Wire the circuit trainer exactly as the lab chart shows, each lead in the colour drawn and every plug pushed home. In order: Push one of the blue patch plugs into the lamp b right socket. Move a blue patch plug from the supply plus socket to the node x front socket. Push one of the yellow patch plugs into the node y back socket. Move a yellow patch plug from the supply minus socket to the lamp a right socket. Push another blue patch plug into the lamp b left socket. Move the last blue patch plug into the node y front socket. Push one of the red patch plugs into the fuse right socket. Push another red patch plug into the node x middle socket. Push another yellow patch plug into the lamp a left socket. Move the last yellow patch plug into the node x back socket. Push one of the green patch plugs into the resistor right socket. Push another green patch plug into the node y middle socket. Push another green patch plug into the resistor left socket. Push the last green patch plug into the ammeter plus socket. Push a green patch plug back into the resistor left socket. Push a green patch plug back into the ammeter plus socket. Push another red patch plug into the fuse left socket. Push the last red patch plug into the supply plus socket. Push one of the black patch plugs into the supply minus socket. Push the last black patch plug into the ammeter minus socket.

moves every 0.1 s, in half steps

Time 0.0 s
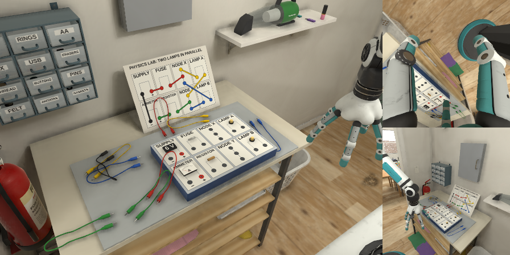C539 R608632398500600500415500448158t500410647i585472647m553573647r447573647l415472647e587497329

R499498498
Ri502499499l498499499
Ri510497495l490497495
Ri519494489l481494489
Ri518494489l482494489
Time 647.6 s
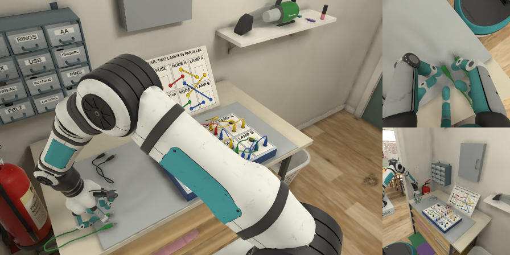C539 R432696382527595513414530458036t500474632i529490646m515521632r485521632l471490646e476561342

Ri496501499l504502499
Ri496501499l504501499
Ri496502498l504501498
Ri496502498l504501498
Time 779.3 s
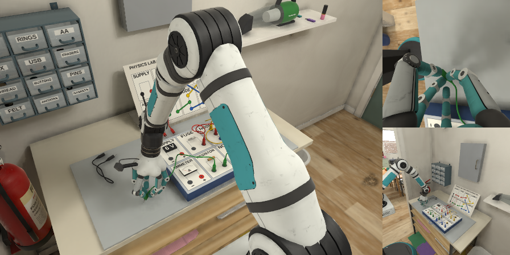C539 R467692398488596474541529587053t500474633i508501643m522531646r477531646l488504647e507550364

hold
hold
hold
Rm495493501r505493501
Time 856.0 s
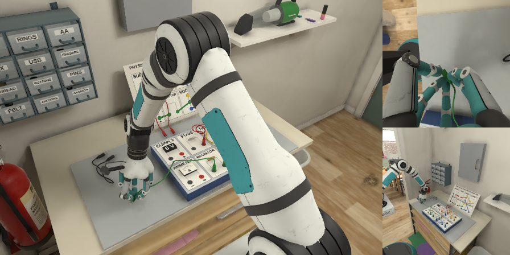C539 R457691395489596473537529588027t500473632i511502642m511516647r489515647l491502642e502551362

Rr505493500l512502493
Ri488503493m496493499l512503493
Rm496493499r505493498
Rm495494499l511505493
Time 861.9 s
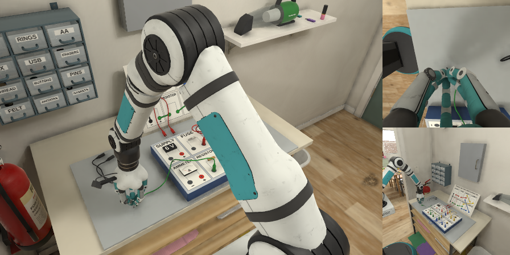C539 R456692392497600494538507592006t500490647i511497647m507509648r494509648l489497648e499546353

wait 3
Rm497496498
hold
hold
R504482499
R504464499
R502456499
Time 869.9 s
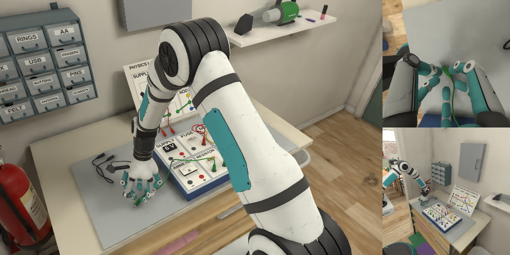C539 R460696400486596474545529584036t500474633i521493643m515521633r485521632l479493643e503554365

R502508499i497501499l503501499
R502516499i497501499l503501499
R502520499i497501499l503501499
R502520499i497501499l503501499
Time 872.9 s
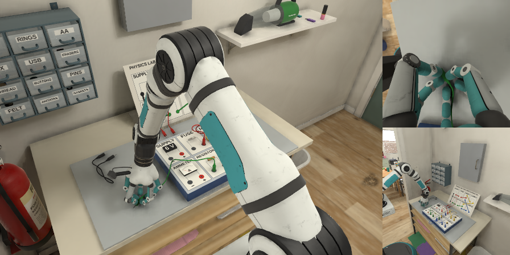C539 R459703400486596474545529584036t500474633i510497639m515521633r485521632l489497640e501559368

hold
hold
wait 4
R504492499
R504476499
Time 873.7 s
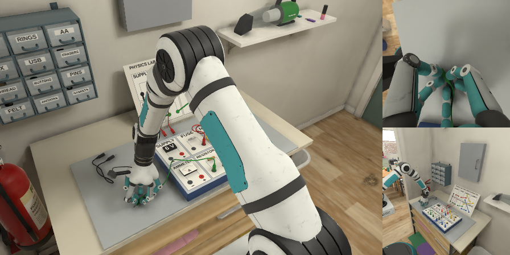C539 R460702400486596474545529584036t500474633i510498640m515521633r485521632l489498640e501559368

R504460501
R507452502
R509456504
R507466502
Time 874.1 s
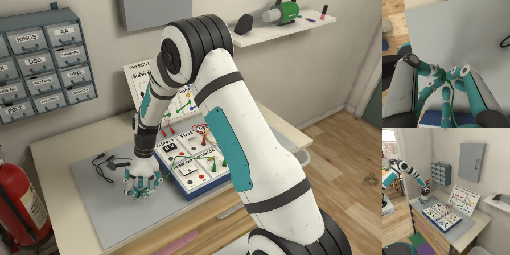C539 R461693400486596474545529584036t500474633i510499640m515521633r485521632l489498640e504553365

R504482501
R504492501
hold
hold
Rm496494502r504494502
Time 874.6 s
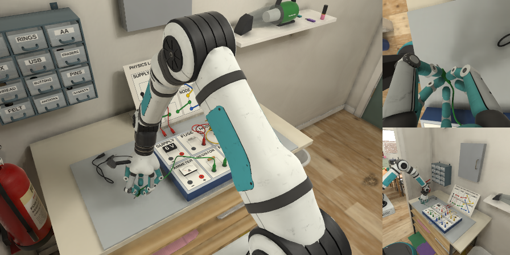C539 R461691400486596474545529584036t500474633i510499640m515521633r485521632l489498640e505551364

Rm501501504r499501504
Rm502502504r498502504
Rm504506505r496505505
Rm503505505r497504505
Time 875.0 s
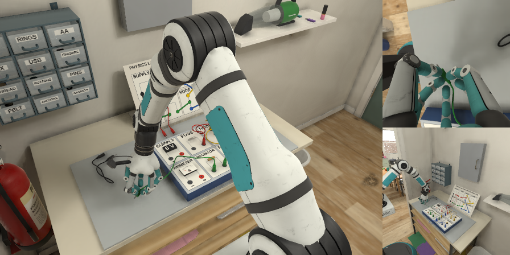C539 R461692400486596474545529584037t500474633i510499640m516522637r484522637l489498640e505551364

Rm503504504r497504504
Rm503504504r497504504
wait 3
Rm503504504r497504504
hold
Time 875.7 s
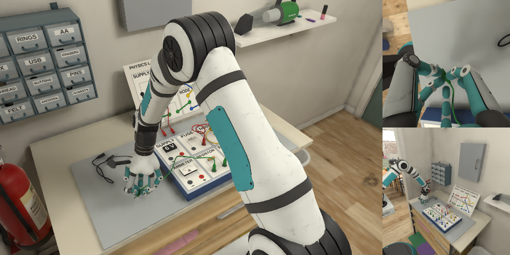C539 R461692400486596474545529584048t500474633i510499640m520528644r480528644l489498640e505551364

hold
hold
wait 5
Rm496493502r505494502
hold
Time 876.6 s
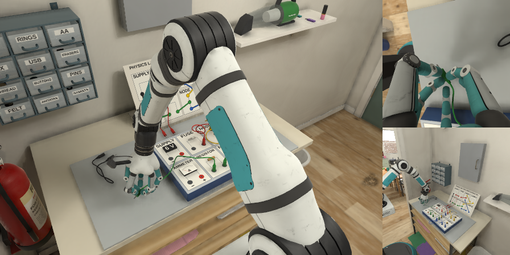C539 R461692400486596474545529584050t500474633i510499640m521529648r479529648l489498640e505551364

Rm495494502r505494502
Rm495494501r505493501
Rm495494501r505493501
Rm495493501r505493501
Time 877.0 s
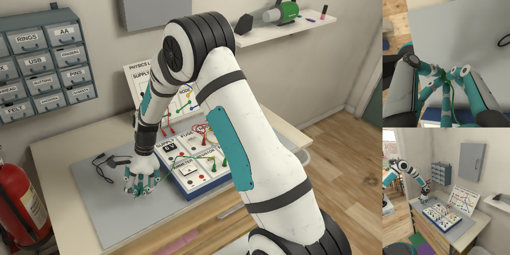C539 R461692400486596474545529584037t500474633i510499640m516522650r485522650l489498640e505551364

Rm495493500r505493500
hold
hold
Rm494491498r506491498
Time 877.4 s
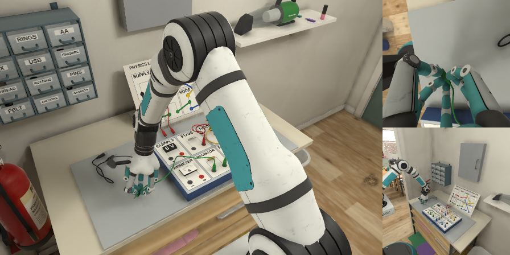C539 R461692400486596474545529584028t500474633i510499640m512516650r489516650l489498640e505551364

Rm494491497r506491497
Rm494491497r506491497
Rr505493497
Rr507490495
Rm497496498r509489493
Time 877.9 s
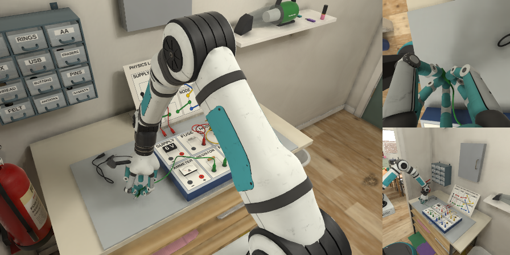C539 R461692400486596474545529584018t500474633i510497640m508510649r492510649l489497640e505551364

hold
hold
Rm496496498r503497498
Rm493494496r505495496
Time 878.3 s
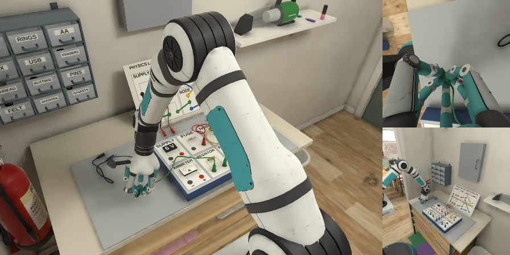C539 R461692400486596474545529584017t500474633i510497640m508509649r493509649l489496640e505551364

Rm491492494r506494495
Rm489490491r507493494
Rt500499507m489489491r509492493
Rt500509505m488488490r511490491
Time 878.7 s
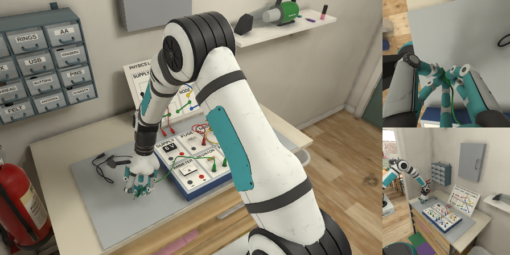C539 R461692400486596474545529584015t500474634i510496640m506508648r493508648l489496640e505551364

Rt500510505m488488490r512489491
Rt500510504r513489490
Rt500510503m489487490
Rt500510503
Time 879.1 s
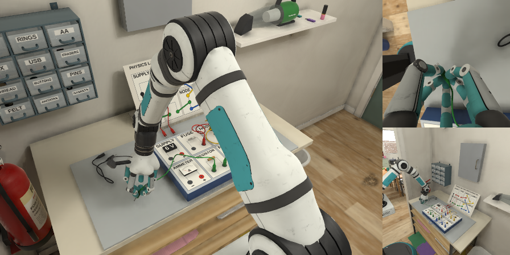C539 R461692400486596474545529584012t500478644i510496640m505508648r494509648l488496641e505551364

Rt500511502
hold
hold
hold
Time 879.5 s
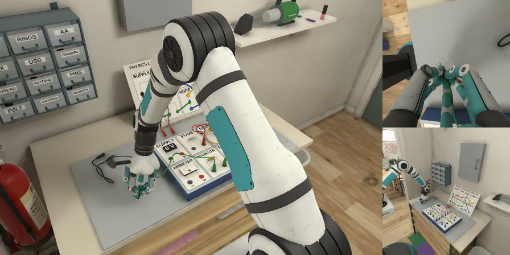C539 R461692400486596474545529584010t500481650i509495640m506508648r495509647l489495640e505551364

hold
Rt500493497i508498500m499497498r500495499l492498500
Rt500490497m498496497r500493498
Rt500490497i508499500m497495496r501492497l492499500
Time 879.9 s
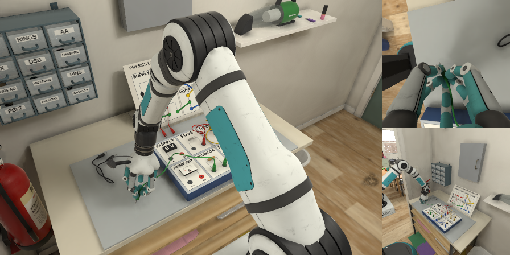C539 R461692400486596474545529584011t500476647i513494639m505506646r494506647l486494640e505551364

Rt500497497i510498502m498499499r501497498l490497502
Rt500505499i504500504m499501501r502502500l497500504
Rt500508500i497501502m500502501l504502502
Rt500506501i494502501m499502501r502503500l508503501
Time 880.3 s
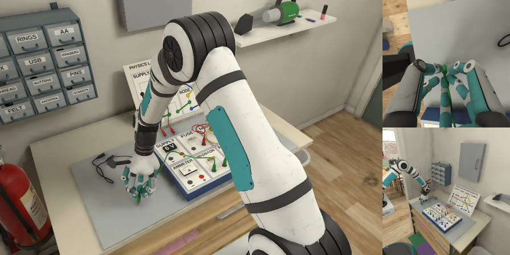C539 R461692400486596474545529584011t500476646i520493643m506505646r493505647l479493643e505551364

Ri495502501m499501500r502502500l505502501
Ri499501502l501500502
Ri501500503l499500503
Rt500501500i502500503l499500503
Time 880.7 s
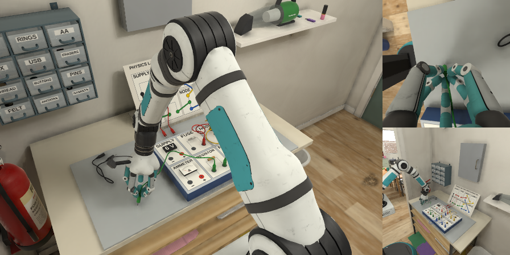C539 R461692400486596474545529584011t500479646i517495645m507507647r493507647l483494645e505551364

hold
Rt500508500i492503500m497498498r503498498l508503500
Rt500511500i492502500
Rt500512499i492502499
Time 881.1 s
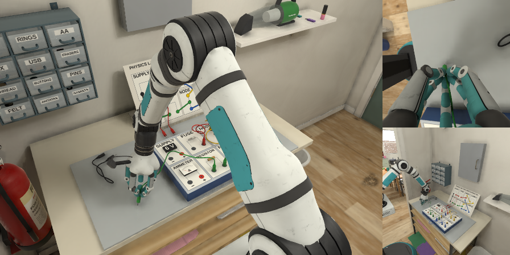C539 R461692400486596474545529584004t500487647i513495647m505507647r495507647l487496648e505551364

Rt500508499i492503498l508503498
Rt500506499
Rt500510497
Rt500513495
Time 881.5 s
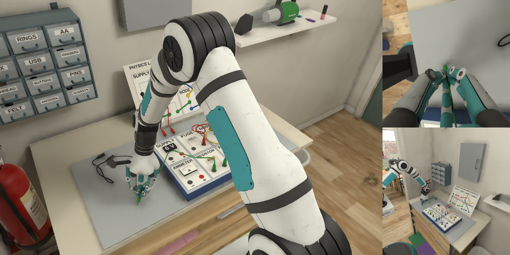C539 R461691400486596474545529584003t500492648i511497648m505509647r495508647l489497648e505551364

Rt500510495
Rt500511493
Rt500511490
Rt500511489
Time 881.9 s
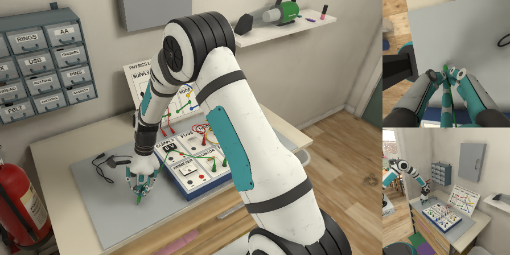C539 R461692400486596474545529584003t500493646i511498648m505509647r495509647l489498648e505551364

Rt500510489
Rt500506495
Rt500502500
Rt500500502
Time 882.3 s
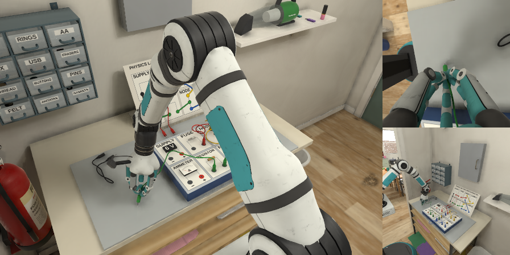C539 R461691400486596474545529584002t500495643i511498648m505509647r495509648l489498648e505551364

Rt500500502
Rt500499502
R501502498502500499500
R498506494509500495500
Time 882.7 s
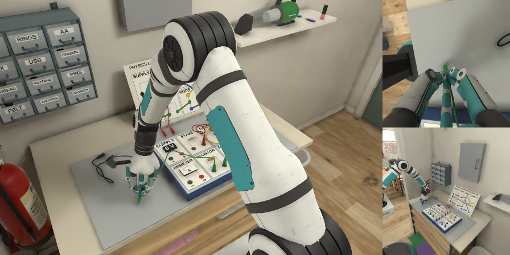C539 R461692401487596475545528585002t500494645i512498648m505510648r495509648l488498648e505551364

R497508490514500492500
R496508487516500491500
R496506485514500492500r503493496
R495504481514498492500m497492496r504489494
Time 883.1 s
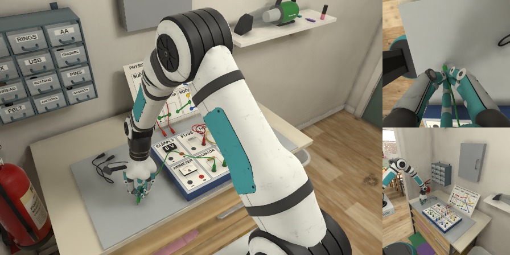C539 R460692399493599486546515587003t500494645i512498648m506510648r495509647l488497648e503549360

R492500479516498491500m495487494r506486492
R494500479516500491500m495485492r505485492
R495500481513500494500t500501501m494484490r505484491
R497502488507500496500t500502501m494484490r505487492
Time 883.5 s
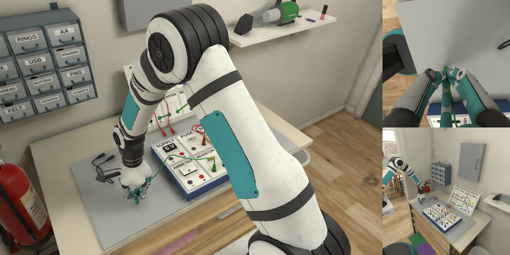C539 R459691396498600497546504588001t500492646i512496648m505507647r495507647l488496649e501546354

hold
hold
R504504499
hold
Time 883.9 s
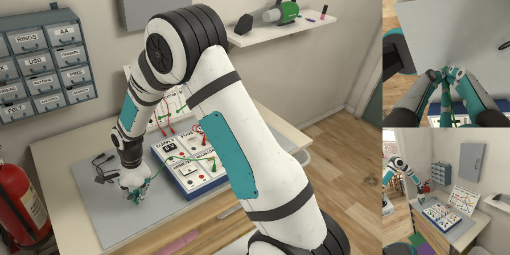C539 R458692396498600497546503588001t500489649i512495649m505504646r495505646l488495649e500546354

Rt500509493i497502498m498501499r503500499l502502498
Rt500510491i494504497m497502498r504501499l506503496
Rt500511490m496502497r505500498
Rt500515487m495498496r506497496
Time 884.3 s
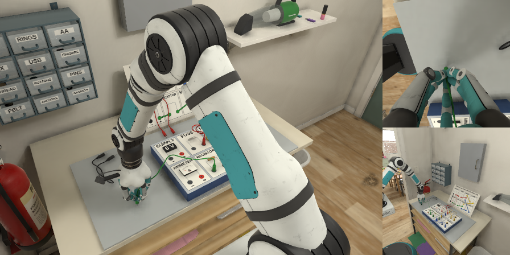C539 R459692396499600497547503588004t500492645i511497648m505509646r495509647l489497647e500546354

Rt500516488m494494496r507493495
Rt500517490m495491496r508488492l506501498
Rt500516494m497491498r507486492l506501498
hold
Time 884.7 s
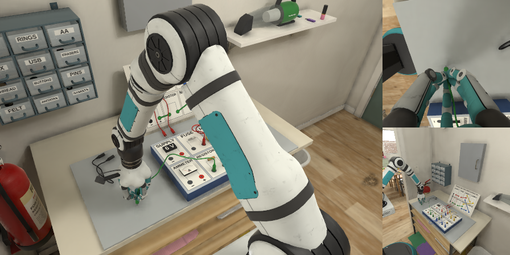C539 R459692396498600497547503588003t500495645i511499648m505511648r495511648l490499648e500546354

Rt500499502m498492497r502492497l504500498
Rt500496502m497486493r503486493
Rt500495501m497484491r504482490
Rt500497500r505483490
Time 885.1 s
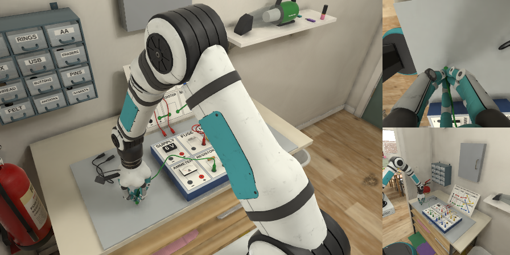C539 R459692396499600497547503588002t500489648i511496649m505506646r495506646l489495648e500546354

Rt500501498m497488493
Rt500508495m497489494l505503497
hold
R504490501
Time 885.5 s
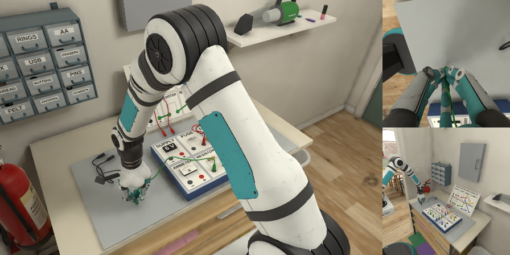C539 R459692396499600497547503588001t500487648i511494648m504504646r495504646l489494648e500546354

R509464502500504500500t500513496
R513436503500506500500t500517494
R518414503500510500500t500518493l506504497
R522402504500514500500t500524487l505503497
